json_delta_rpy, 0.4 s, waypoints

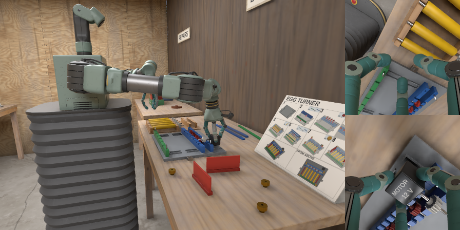R 595 -92 64, 16 5 -99, -98 -9 -16, 40, tips 0 -22 146, 27 16 147, -28 13 149. L 340 301 163, 0 0 -100, 47 88 0, 39, tips 0 27 146, 24 -14 147, -24 -14 146. Base. Camera 171 -1009 387, 22 95 -21, 97 -23 -2

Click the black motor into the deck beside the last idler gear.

{"right": {"position": {"x": 0.4, "y": -0.7, "z": -3.2}, "rotation": {"roll": 1.6, "pitch": -2.1, "yaw": 0.5}, "grip": 0.18, "thumb": {"thumb_x": 0.0, "thumb_y": 1.9, "thumb_z": -0.4}, "index": {"index_x": -15.6, "index_y": -4.1, "index_z": -5.3}, "middle": {"middle_x": 16.1, "middle_y": -4.3, "middle_z": -5.4}}, "left": {"thumb": {"thumb_x": 0.0, "thumb_y": -0.1, "thumb_z": 0.0}, "index": {"index_x": 0.3, "index_y": 0.4, "index_z": 0.2}, "middle": {"middle_x": -0.2, "middle_y": 0.3, "middle_z": -0.2}}, "base": {"forward": 0.3, "left": -0.6, "turn_left": 0.0}}
